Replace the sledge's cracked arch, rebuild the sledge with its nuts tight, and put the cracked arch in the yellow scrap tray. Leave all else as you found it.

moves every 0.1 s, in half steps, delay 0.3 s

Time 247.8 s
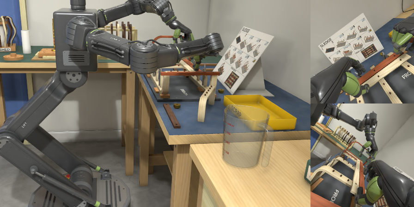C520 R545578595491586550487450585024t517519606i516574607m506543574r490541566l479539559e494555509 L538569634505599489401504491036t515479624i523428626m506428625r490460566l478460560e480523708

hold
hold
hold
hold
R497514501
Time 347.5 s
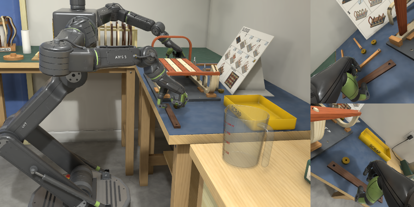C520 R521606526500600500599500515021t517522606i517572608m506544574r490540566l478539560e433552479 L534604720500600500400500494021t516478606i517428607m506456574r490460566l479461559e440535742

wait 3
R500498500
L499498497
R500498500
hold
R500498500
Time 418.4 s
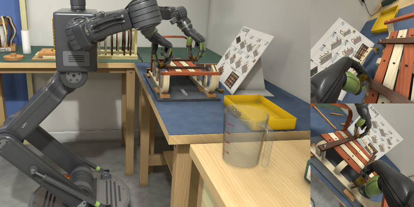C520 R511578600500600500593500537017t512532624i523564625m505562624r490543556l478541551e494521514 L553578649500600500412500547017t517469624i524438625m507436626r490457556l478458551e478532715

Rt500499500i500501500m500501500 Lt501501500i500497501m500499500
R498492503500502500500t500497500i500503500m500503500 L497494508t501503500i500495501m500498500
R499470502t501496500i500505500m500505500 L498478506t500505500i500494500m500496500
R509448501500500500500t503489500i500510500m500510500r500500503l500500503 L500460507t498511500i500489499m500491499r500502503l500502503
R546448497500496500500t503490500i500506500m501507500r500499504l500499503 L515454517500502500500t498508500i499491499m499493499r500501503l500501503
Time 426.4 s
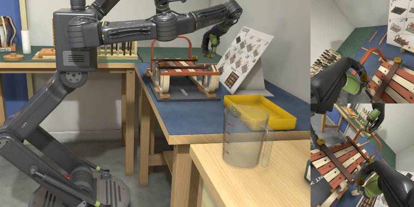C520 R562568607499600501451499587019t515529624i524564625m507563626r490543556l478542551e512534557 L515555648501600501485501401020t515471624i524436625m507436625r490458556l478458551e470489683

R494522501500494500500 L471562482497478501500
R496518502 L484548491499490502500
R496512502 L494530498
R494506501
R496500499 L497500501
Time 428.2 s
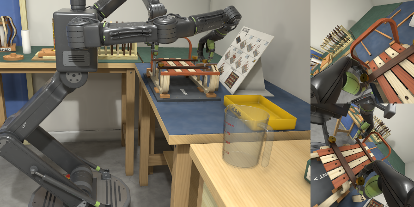C520 R560575608499600500441499581020t515529624i524564625m507563626r490543556l478542551e512538560 L504574641500600501513501401020t515471624i524436625m507436625r490458556l478458551e476495675

R497508501 L499508502
hold
hold
L499498502
Rt500514496m499494498
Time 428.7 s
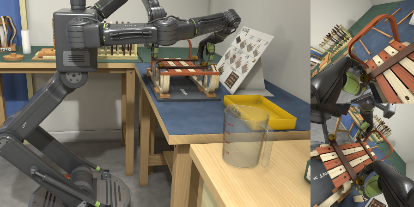C520 R560578609499600500441499581020t516529624i524564625m507563625r490543556l478542551e512539559 L504576641500600500513500401020t515471624i524436625m507436625r490458556l478458551e477496675

R497498501498504499500 L499498502500504500500
R496498499498528499500e499502446 L499498502500528500500
R496498499500554500500 L499498502498554499500
R494496498502566501500 L498498499498566499500
R496496499500576500500 L498498499500576500500
R494496501500592500500e474484407 L499498502500590500500e479492549
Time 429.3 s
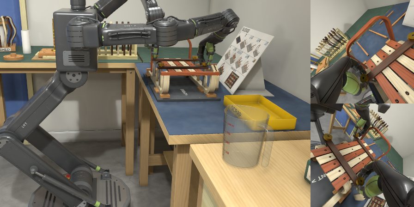C520 R560578608499600500458500591019t514529624i524564625m506563626r490543556l478542551e512540549 L504576641500600500493500400020t515472624i524437625m507437625r490458556l478458551e477495677

R494496501501598498500e471452419 L497498501498596499500
R494496501501592498500e468426444 L497498501498590499500
R496496502502584501500t504514496m500492497e473424472 L497498501500584500500
R496498502502580501500 L497498501500580500500
R496498502500580500500 L497498501498578499500
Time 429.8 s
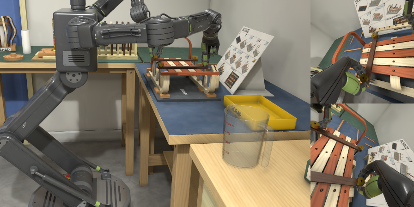C520 R560577608499600500530501595019t513529624i524564625m506564626r490543556l478542551e507536530 L504576641500600500428500431020t516472624i524437625m507437625r490458556l478458551e472493688

R496496502498580499500 L496498502498578499500e468532582
R496496502498580499500 L496498502500580500500
R496498502498582499500 L497498501500582500500e461534570
R496498502498586499500t504513496i498492497 L497498501500584500500
R496496502498584499500 L496498502500582500500e467536552
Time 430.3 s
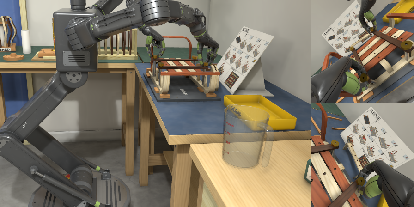C520 R560577608499600500590501543019t514529624i524564625m506564626r490543556l478542551e501517530 L504577641500600500400500507020t516471624i524436625m507437625r490458556l478458551e463501713

R496496502498578499500 L498498503498576499500
R496496502500574500500 L499498502498570499500
R498496503499572502500 L499498502500570500500e512566528
R498496503497574501500 L497498501502574501500e529594525
R498496503497578501500 L497500501501578503500e540604513
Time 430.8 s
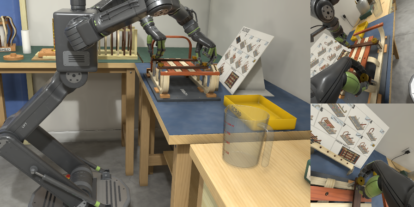C520 R560578608500600501597501476019t515530624i524565625m506563626r490543556l478542551e503511543 L504577641500600500427500568020t517471624i524436625m507437625r490458556l478458551e456509725

R496496502500582500500 L497498501499582502500t498487497i500506499m499507498r500499500e548604494
R499496502500596500500 L497498501499594502500e557588474
R499496502497602501500 L497500501501602503500
R496496502497568501500t501514497m500494498 L498500499500570500500
R496496502500528500500 L498498499500530500500
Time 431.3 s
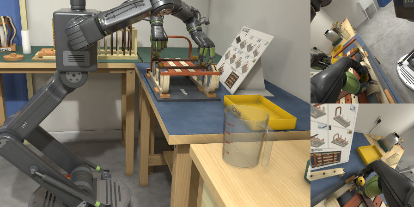C520 R560578608499600501547501412019t516529624i524564625m506563626r490543556l478542551e506515567 L505577642500600500500500600020t516470624i525435626m506436626r490457556l478458551e467536727

R494496501 L496498499
hold
R497498501t501511497i499493498m500495498 Lt499491497i499505498m500507497
Rt500504499i500497499m500498499 L497500501t500496499i500502499m500503499
R497498501500494500500t500499500i500501500m500501500 L497500501502494501500t500501500i500499500m500499500
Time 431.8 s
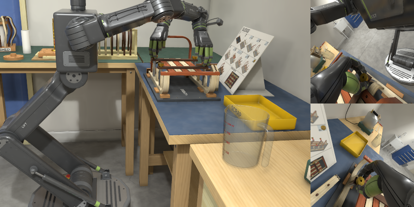C520 R560578609499600500518501402019t515529624i524564625m506563626r490543556l478542551e506519575 L504577642500600500531500595020t515470624i525436626m506435626r490457556l478458551e472539723

R500498500500458500500t500497500i500503500m500503500 L497500501503456499500t500503500i500497500m500497500
R498498499500418500500t500495500i500504500m500505500e496460432 L497500501503416499500t500505500i500495500m500495500e453474540
R497496498501404498500t500494500i500506500m500507499r500498503l500499501 L496498499500404500500t500505500i499494500m500495499r500500503l500501501e447460539
R497496498501410498500t500496500i500504500m500506499r500498506l501498505 L497496498498410499500i498495500r500502506l501502505
R498498496500416500500i500501500m500502499r500500505l500498504 L498496496498416499500t500502500i499498500m500499500r500501504l500501504
R499498497500420500500r500500503l501499506e492494424 L499498494500418500500i500501500r500503504l501502504
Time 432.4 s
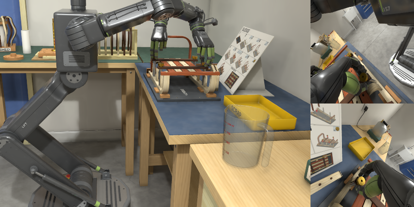C520 R560578609499600500556500417028t515525624i524569625m506568626r490543556l478542551e505513563 L504577642499600501491499600029t515474624i525431625m506431626r490457556l478458551e464534729

R498500496502420501500r500500502 L498498496500418500500r500502504l501502503
R498498496502418501500r500500502l501499503 L498496496500418500500i500501500l501501503e511450476
R498498496501416498500r500500502l500500502 L498496496500414500500r500500502
R498498496501412498500m501499500r500500502l500500501e489526427 L498498496500410500500r500499502
R498500496502412501500 L499498497500410500500l500500501
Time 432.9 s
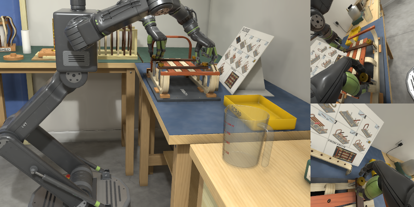C520 R560578609499600500597501474034t515522624i524571625m506572625r490541562l479539558e504512546 L504577642500600500428499569033t515477624i524429625m506429626r490460563l479462557e460526730

R499498497502414501500r500499501 L501498498501414498500e550454423
R501498498500420500500r500499501 L499498497503418499500
R500498500500422500500 L498498499502418501500
R500498500500418500500e516578491 L497498501500418500500
R498498499501416498500 L497498501500418500500e530480424
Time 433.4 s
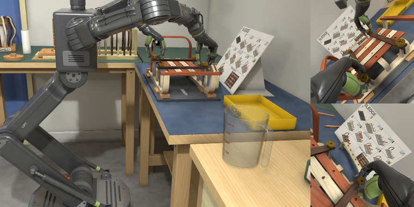C520 R560577608499600500581501559034t515522624i524571625m507571625r490541565l479539559e502522527 L504577641501600500401501488033t515477624i524429625m506429626r490459566l479462559e473512711

R499500497500414500500 L498498499500414500500e518464418
R499496502500406500500 L498498499500408500500e514468420
R498498503501404498500 L497498501500404500500e508468425
R498500503501412498500 L499498502500412500500e498464433
R499498502499422497500 L499498502500424500500e493472447
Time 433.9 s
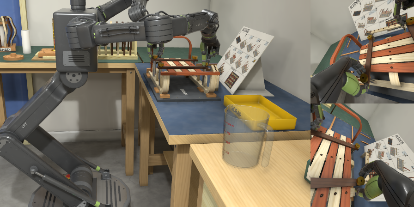C520 R560577608498600500517501599033t515522624i524571625m507571625r490540566l479539559e508537533 L504576641501600500439501421033t515477624i524429625m506429626r490459566l479462559e480504690

R497498501498426499500 L496498502500430500500e492480456
R496496502498450499500 L497498501500452500500e493484468
R496496502498478499500 L499496502498478499500
L497498501
hold
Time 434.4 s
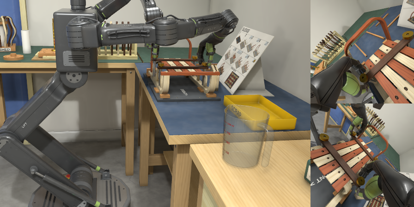C520 R560578608499600501444499583033t515522624i524571625m507571625r490540566l479539559e512538557 L504576641500600501509501400033t515477624i524429625m506429626r490459566l479462559e478497676

hold
hold
R496498502500502500500t500509500i500492500m500492500 L499498502500502500500t500493500i500509500m501509500
Rt500512500i500489500m500489500 L497498501t500489500i500512500m501513500
R497498501500502500500t500512500i500488500m500489500 L497498501500502500500t500489500i500511499m500512499
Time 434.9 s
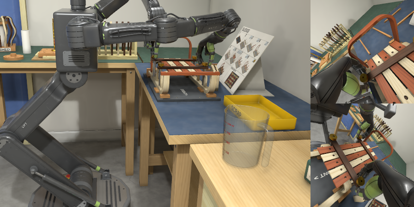C520 R560578608499600500441500580033t515522624i524571625m507571625r490540566l479539559e512537558 L504577641500600500513500401033t515477624i524429625m506429626r490459566l479462559e478497676

R498498499500508500500t500503498i499501499m499500499 L498498499500508500500t500499499i499502499m500502498
R498500499500532500500t501509496i499500498m499498497r500500498l500500498 L498500499500534500500t501494497i498504498m499503497r500500498l500499499
R497500498500558500500t502515495i498497498m499496497r500500497l501500497 L498500499500560500500t501488496i498506498m499506497r500500497l501499498
R496496499500572500500t501509498i499497500m500497499r500500497 L497498498500572500500t501486496i499508498m500507497r500500497l501499497
R496496499501584498500t502509498i499496499m500496499r500500497l501501497e479492403 L496496499500582500500r500500497
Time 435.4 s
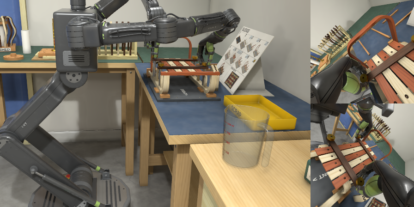C520 R560578608499600500450500587021t515528624i524565625m506565625r490540565l479539559e512538553 L504577641500600500501500400022t515472624i524436626m506436625r490459566l479461559e478496676

R496496502501594498500t502510497i499495498m500495498r500500497e470470409 L497498501500592500500t500488497r500500497l500500498
R494498501500594500500t502511497i499494498m500494498r500500497l500500498 L497498501498592499500r500500497l500500498e476496563
R496496502500588500500r500500497l500500498 L497496501498586499500r500500497l500500498
R496496502500580500500l500500498 L497498501500580500500
R497496501500578500500r500501498l500501498 L497498501500580500500r500499497l500499498
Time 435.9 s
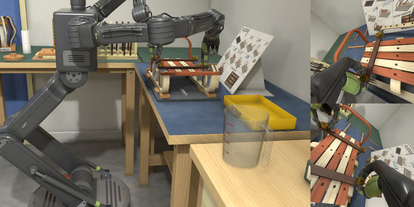C520 R560578608499600499527501596020t514530624i524565625m506565625r490540560l479540555e506533529 L504577641500600500430500428020t515471624i524436626m507436625r490459561l479460555e473494689

R497496501500580500500e489446509 L496498502500580500500e467528584
R496498502500580500500 L496498502500578500500
R496496502498580499500r499501499l500501499e498446542 L496498502500578500500m499506498r499499498l500499499
R499496502498584499500 L498498503499582502500e457534573
R499498502498586499500 L498498503500584500500
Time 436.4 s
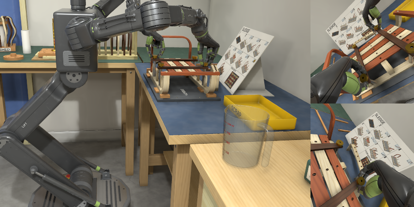C520 R560578608499600500585501553020t514530624i524565625m506565625r490541557l479541552e502521528 L504577641500600500400500495020t515471624i524436626m507436625r490459557l479459552e465501710

R497496501498584499500t503511497r500501499e510472574 L499498502500582500500
R499496502497578501500 L499498502500576500500
R499496502499572502500 L499498502498570499500
R497498501499574502500 L500498500499570502500e511568527
R499498502497578501500e508500581 L500498500501574503500e528596519
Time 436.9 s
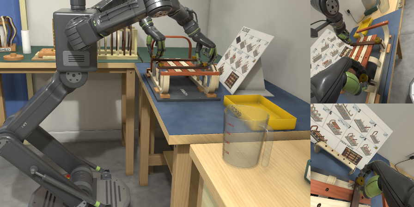C520 R560578608500600501598500480020t514530624i524565625m506565625r490542556l478542551e503512544 L504577641500600501424500565020t516471624i524436626m506437625r490458556l478458551e457511725

R499498502497582501500 L499498502499580502500e540606508
R499498502500586500500 L499498502499588502500e552606487
R500498500500598500500 L500500500502600501500
R497498501499596502500 L498500499501596503500
R497498501499558502500 L498498499499560502500t498489497i498510497r500499500l500500499
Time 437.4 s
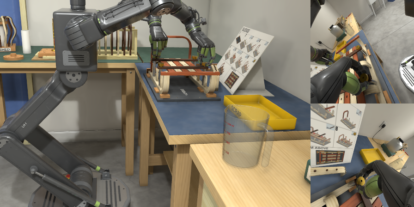C520 R560578609500600501559501419020t514530624i524565625m506565625r490542556l478542551e506513564 L504577641500600500487500599020t516470624i524435626m506437625r490458556l478458551e465534729

hold
R496496499500502500500
hold
Rt501507498i499496499m500496498 Lt499493498i499506498m500503499
R497498501500498500500t500502500i500499500m500499500 Lt500498500i500501500m500501500
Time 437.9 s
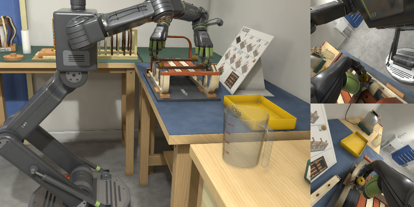C520 R560578609500600500518500402020t515530624i524565625m506565625r490542556l478542551e506519575 L504577641501600500531500595019t516470624i524435626m506437625r490457556l478458551e472540723

R498498499500484500500t500498500i500501500m500502500 L496498499503484502500t500502500i500499500m500499500
R498498499500444500500t500496500i500503500m500503500e496470456 L496498499503444502500t500504500i500497500m500497500
R498498499500410500500t500496500i500504500m500504500 L497500498502410501500t500506500i500494500m500494500r500501501l500500501e451472539
R495496497500406500500i500502500 L494496498500406500500i499494499m500494499r500502503l501502503
R495494497503412499500t500497500i500501500r500500503l501498502 L495496497498412499500i499497499r500503504l501502505e461458522
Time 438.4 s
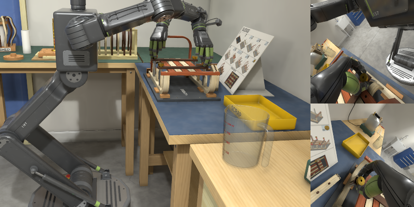C520 R560578609500600500537500407024t515528624i524567625m506568625r490542556l478542551e506516571 L505577642500600501513499599024t516473624i524433626m506434626r490457556l478458551e469539725

R498498496502418501500i500501500m500501500r500499504l501497503 L498498496500418500500i500500499m501499500r500501506l501501503
R501500496500420500500r500497504l500498505e493496425 L498498496499418502500i500501500l501501505
R499498497500420500500r500499505l500499504 L498498496500418500500r500501503
R498498496502418501500t500499500r500500504 L498498496500416500500r500500502l500500503e518458474
R498500496502414501500r500501503l501500502 L499498497500412500500r500500502
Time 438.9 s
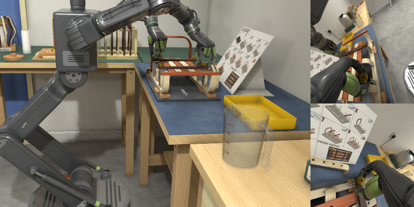C520 R560578609499600500594500465031t515524624i524570625m506570625r490541560l479539555e504511549 L504577642500600500436499577034t515477624i524429625m506429625r490460563l479461556e460528730

R498498496503412499500r500500502l501500502e490528430 L499496497500410500500l500500501
R498498496501414498500r500500502 L499496497500412500500r500500501
R499498497501418498500l500500501 L499498497500416500500r500500501e549456425
R501498498500420500500 L498500499502418501500
R500496500500420500500e513564485 L498498499502420501500
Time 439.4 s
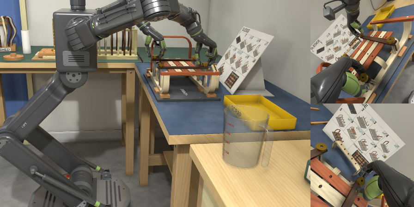C520 R559578608499600500593501536032t515523624i524570625m506571625r490541565l479539558e502516533 L504577641500600500401500514033t515477624i524429625m507429625r490460565l478461559e467519722

R500498500500420500500e520578499 L498498499500420500500
R498500499500418500500 L497498501500418500500e524466419
R498500499500412500500 L497498501502414501500e508448414
R497498501501404498500 L497498501500406500500e504456416
R498498503501404498500 L497498501500406500500e505472429
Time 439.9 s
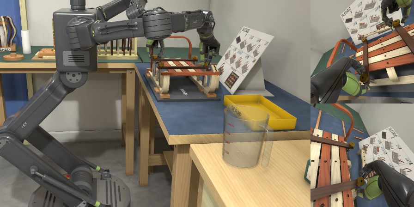C520 R560578608499600500536501593032t515523624i524570625m506571625r490541566l479539559e505533527 L504577641500600500424500435033t515477624i524429625m507429625r490460566l478461559e479508697

R498498503501416498500 L499498502500416500500e502480441
R498498503498426499500 L499498502500426500500e498482450
R499498502498434499500 L497498501500434500500e496484461
R496496502498456499500 L497496501500458500500
R496496502498482499500 L499498502500484500500
